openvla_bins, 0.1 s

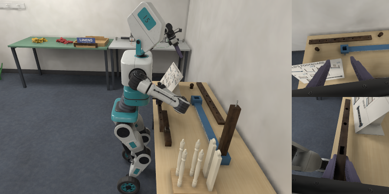R 114 52 1671, -2 44 90, 100 3 1, 26. L 299 -366 1662, 48 75 46, 8 49 -87, 70. Base. Camera 958, 3 -87 -49

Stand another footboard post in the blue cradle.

131 127 124 128 128 128 0 127 134 126 127 132 131 129 128 128 128
